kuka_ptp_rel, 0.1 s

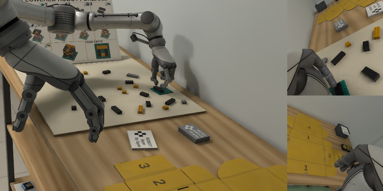R joints 60 110 -47 117 -86 60 -148, 493 -400 280, 0 0 -100, 100 0 0, 104, tips 9 -10 133, 25 112 135, 7 113 135, -11 113 131. L joints 44 60 -29 71 98 -72 -43, 700 445 33, -5 -8 -100, -62 79 -3, 8, tips 17 -33 122, 18 -68 122, 7 -47 79, -11 -44 70. Torso joints 670. Base. Camera 619 -997 598, 2 92 -39, 100 2 8

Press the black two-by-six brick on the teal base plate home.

L: PTP_REL {A1 -0.01, A2 -0.10, A3 -0.03, A4 -0.10, A5 -0.05, A6 0.05, A7 -0.07}
L: GRIP(5.8)
